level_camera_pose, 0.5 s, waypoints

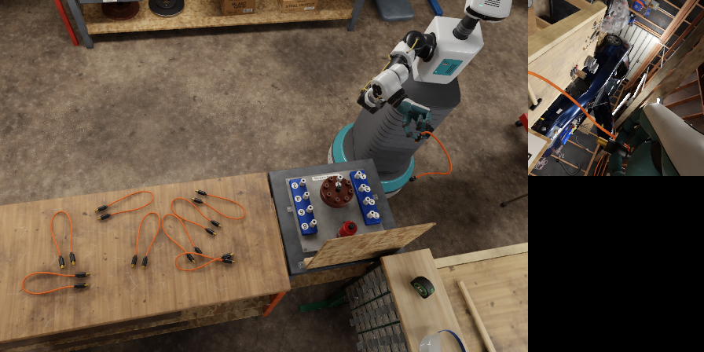R 619 1046 687, 4 19 -98, 100 -3 3, 2, tips 17 36 106, 18 60 107, 6 45 63, -10 43 56, -22 42 51. Base. Camera 2387, 9 89 45, 100 -10 0
R655761422504519402600497503002t500500500i500500500m500500500r500500500l500500500 B500500500

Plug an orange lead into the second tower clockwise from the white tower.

R655761422504519402600498503000t503525485i509468468
